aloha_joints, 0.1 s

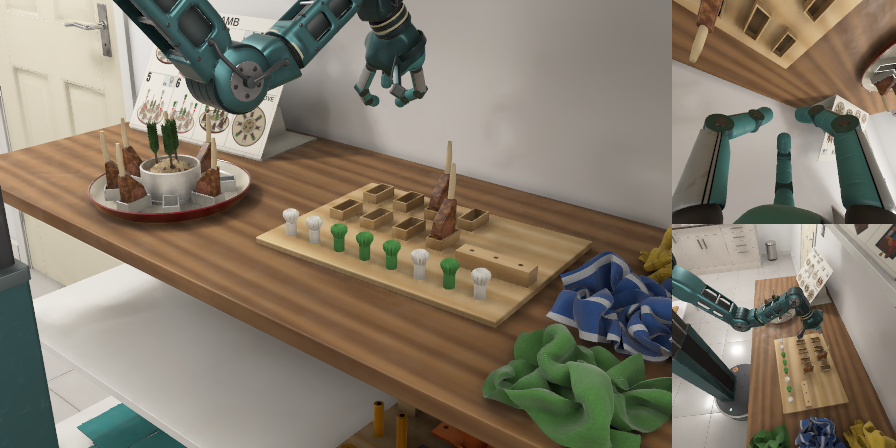R joints 7 32 91 -9 -90 -101, 642 -16 1076, 42 45 -79, -29 89 35, 32, tips 0 -24 152, 21 12 152, -21 12 152. Torso joints 808. Base. Camera -402 -833 1415, 68 61 -40, 66 -75 -1
[0.127, 0.555, 1.589, -0.164, -1.572, -1.771, 0.21, 0.000, -0.024, 0.152, 0.021, 0.012, 0.152, -0.021, 0.012, 0.152, 0.808, 0.000, 0.000, 0.000]

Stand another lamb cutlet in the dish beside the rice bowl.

[0.144, 0.646, 1.443, -0.193, -1.439, -2.123, 0.22, 0.000, -0.024, 0.152, 0.021, 0.012, 0.152, -0.021, 0.012, 0.152, 0.808, 0.000, 0.000, 0.000]
